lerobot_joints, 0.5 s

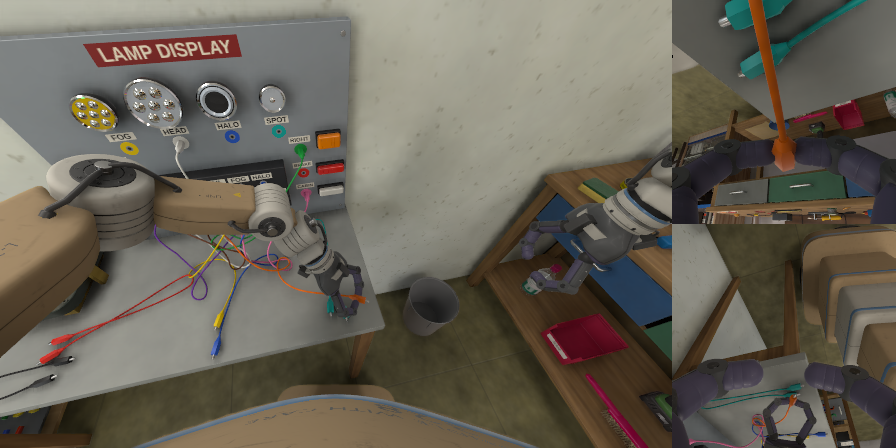R joints 125 69 -122 121 -69 19 -30, 322 -343 1070, 4 30 -95, -99 13 0, 26, tips 0 -22 130, 0 21 130. L joints 79 4 -113 78 -36 14 -30, 327 -55 906, -21 -54 -82, 95 -30 -5, 8, tips 0 13 129, 0 -12 128. Torso joints 606. Base. Head 0 50. Camera 94 -3 1470, 63 0 -77, 0 -100 0
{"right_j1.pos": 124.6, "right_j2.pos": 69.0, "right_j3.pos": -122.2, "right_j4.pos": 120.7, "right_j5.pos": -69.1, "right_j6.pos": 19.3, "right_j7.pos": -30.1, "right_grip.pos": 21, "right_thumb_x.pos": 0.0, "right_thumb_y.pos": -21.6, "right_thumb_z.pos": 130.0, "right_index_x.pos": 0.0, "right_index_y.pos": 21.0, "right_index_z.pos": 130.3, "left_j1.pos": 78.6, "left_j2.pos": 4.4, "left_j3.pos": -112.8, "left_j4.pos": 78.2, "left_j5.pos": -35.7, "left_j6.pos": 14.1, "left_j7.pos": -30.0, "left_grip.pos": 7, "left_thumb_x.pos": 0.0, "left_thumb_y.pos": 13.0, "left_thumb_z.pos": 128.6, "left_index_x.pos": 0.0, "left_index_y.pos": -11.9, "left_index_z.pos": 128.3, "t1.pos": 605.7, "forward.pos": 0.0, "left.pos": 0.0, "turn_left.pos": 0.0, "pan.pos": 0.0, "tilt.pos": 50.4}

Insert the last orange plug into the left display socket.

{"right_j1.pos": 124.8, "right_j2.pos": 69.1, "right_j3.pos": -122.2, "right_j4.pos": 120.7, "right_j5.pos": -69.3, "right_j6.pos": 19.4, "right_j7.pos": -30.1, "right_grip.pos": 21, "right_thumb_x.pos": 0.0, "right_thumb_y.pos": -22.0, "right_thumb_z.pos": 129.8, "right_index_x.pos": 0.0, "right_index_y.pos": 21.1, "right_index_z.pos": 130.3, "left_j1.pos": 92.6, "left_j2.pos": 20.1, "left_j3.pos": -106.5, "left_j4.pos": 99.8, "left_j5.pos": -48.7, "left_j6.pos": 14.9, "left_j7.pos": -3.4, "left_grip.pos": 0, "left_thumb_x.pos": 0.0, "left_thumb_y.pos": -3.2, "left_thumb_z.pos": 118.0, "left_index_x.pos": 0.0, "left_index_y.pos": 11.9, "left_index_z.pos": 111.7, "t1.pos": 604.7, "forward.pos": 0.0, "left.pos": 0.0, "turn_left.pos": 0.0, "pan.pos": 0.1, "tilt.pos": 50.4}
